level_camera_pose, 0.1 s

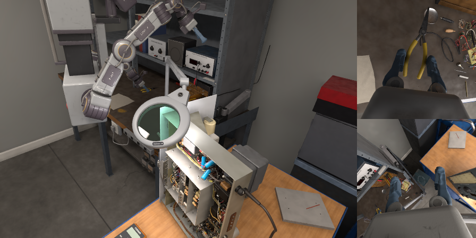R 110 211 1029, 69 71 11, 15 0 -99, 72. L -214 727 1591, 50 81 31, 52 0 -85, 43. Base. Camera 841, 3 53 85, 100 -5 0
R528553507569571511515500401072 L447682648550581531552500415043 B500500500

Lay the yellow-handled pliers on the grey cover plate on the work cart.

L447682648550581531552500415033 B445485484
